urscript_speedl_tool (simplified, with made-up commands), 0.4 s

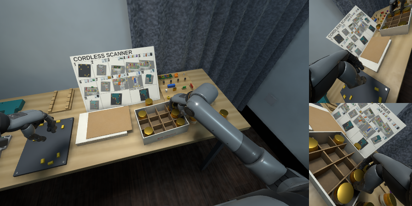R 110 547 438, 0 100 1, -58 -1 81, 20, tips 18 21 124, 26 71 124, 6 45 63, -14 42 56. L -390 448 258, 0 100 -2, -29 -2 -96, 20, tips 16 -29 123, 25 -65 125, 6 -65 125, -13 -40 67. Base. Camera 612, 0 74 67, 100 0 0

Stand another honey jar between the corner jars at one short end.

right: speedl(in_tool([-0.002, 0.000, 0.009, 0.00, 0.00, 0.00]), a=5)
right: rq_move(197)
right: set_thumb([-0.011, -0.063, 0.016])
right: set_index([0.005, 0.059, 0.016])
right: set_middle([0.000, 0.000, 0.000])
right: set_ring([0.000, 0.000, 0.000])
left: speedl(in_tool([0.000, 0.000, 0.000, 0.00, 0.00, 0.00]), a=5)
left: rq_move(202)
left: set_thumb([0.000, 0.000, 0.000])
left: set_index([0.000, 0.000, 0.000])
left: set_middle([0.000, 0.000, 0.000])
left: set_ring([0.000, 0.000, 0.000])
set_base([0.000, 0.000, 0.000])
